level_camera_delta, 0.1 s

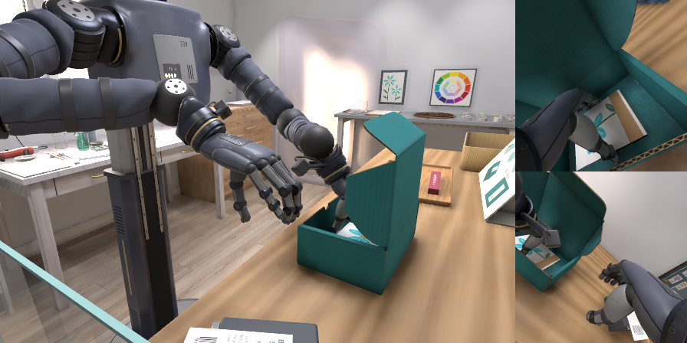R 12 201 442, 23 97 -11, 87 -26 -43, 67, tips 15 6 125, 21 88 126, 4 88 125, -12 88 122, -27 90 109. L 201 329 568, 3 100 -3, -80 4 60, 96, tips 14 14 122, 21 -100 126, 4 -98 125, -12 -99 122, -27 -97 106. Base. Camera 1195, 0 29 96, 100 2 0

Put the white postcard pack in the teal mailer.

R501500500500500500499t500500499i500499500m500499500r500500500l500501500 L501503501501500500487t500487503i500504501m500503500r501503501l500500500 B500500500
